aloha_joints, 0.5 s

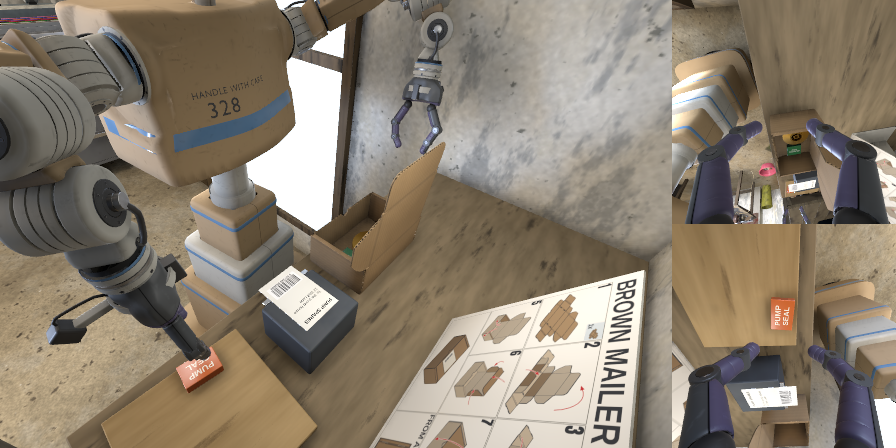R joints 133 65 -130 109 -74 21 -31, 355 -403 954, 5 18 -98, -96 29 0, 57, tips 0 -37 146, 0 36 146. L joints 128 33 -118 101 -60 29 -30, 432 198 1016, 9 -26 -96, 97 -18 14, 52, tips 0 35 146, 0 -34 147. Torso joints 473. Base. Camera 622 -509 1357, -36 67 -65, 85 52 7
[2.227, 0.577, -2.063, 1.756, -1.041, 0.501, -0.517, 0.41, 0.000, 0.035, 0.146, 0.000, -0.034, 0.147, 2.324, 1.134, -2.263, 1.902, -1.295, 0.364, -0.541, 0.45, 0.000, -0.037, 0.146, 0.000, 0.036, 0.146, 0.473, 0.000, 0.000, 0.000]

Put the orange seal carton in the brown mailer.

[2.227, 0.576, -2.063, 1.756, -1.042, 0.501, -0.517, 0.41, 0.000, 0.035, 0.146, 0.000, -0.034, 0.147, 2.334, 1.149, -2.269, 1.890, -1.316, 0.358, -0.566, 0.45, 0.000, -0.038, 0.146, 0.000, 0.036, 0.146, 0.473, 0.000, 0.000, 0.000]
